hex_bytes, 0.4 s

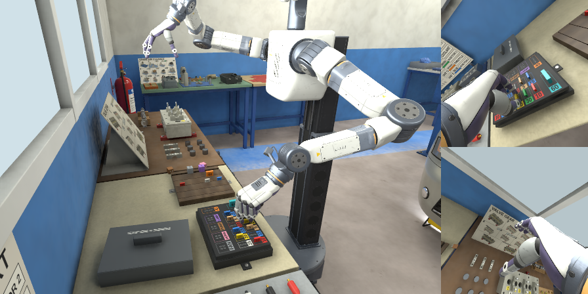R -240 91 1172, 0 100 0, -98 0 -19, 96, tips 15 -12 123, 21 106 124, 4 106 125, -13 107 122, -28 104 102. L 75 497 642, -9 100 -2, 94 10 32, 3, tips 15 -36 123, 15 -63 125, 7 -45 62, -10 -43 56, -22 -42 51. Base. Camera 1352, 0 39 92, 100 0 0

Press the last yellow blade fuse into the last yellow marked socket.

80080080080080080000080080080080080080080080080080080080080080080080A7E47CA7D2801802FFF800800800800800800800800800800800800800800800800800800
